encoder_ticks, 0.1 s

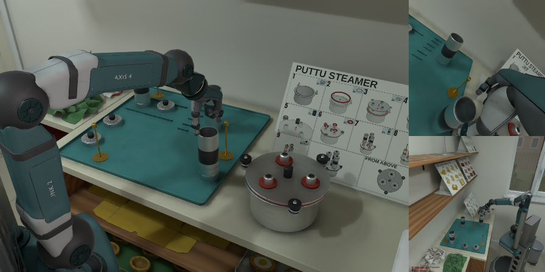R joints -21 -9 115 37 0, 475 174 180, 0 0 -100, 93 36 0, 45, tips 16 6 124, 16 88 125, 6 43 74. Torso joints 474. Base. Camera 60 -690 781, 35 75 -56, 90 -43 -2
1811,1948,3352,2472,2046,45,16,6,124,16,88,125,6,43,74,474,0,0,2048

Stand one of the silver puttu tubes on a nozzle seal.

1810,1950,3358,2463,2047,45,16,6,124,16,89,125,6,43,74,474,0,0,2048
